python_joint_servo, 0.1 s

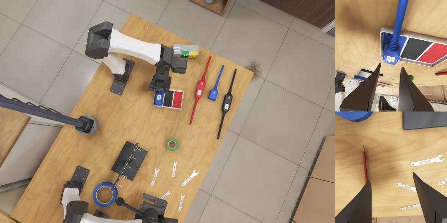R joints 11 30 69 86 88 11, 388 -223 986, -10 1 -100, 0 100 1, 75. L joints -15 -7 125 68 53 -97, 281 290 939, 7 -60 -80, 99 16 -4, 36. Camera 402 66 1916, -5 14 -99, 94 35 0
right.servo_j([0.192, 0.523, 1.205, 1.509, 1.542, 0.191])
right.gripper.move(0.075)
left.servo_j([-0.261, -0.122, 2.185, 1.191, 0.928, -1.696])
left.gripper.move(0.036)

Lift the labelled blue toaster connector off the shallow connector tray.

left.servo_j([-0.267, -0.127, 2.228, 1.140, 0.930, -1.690])
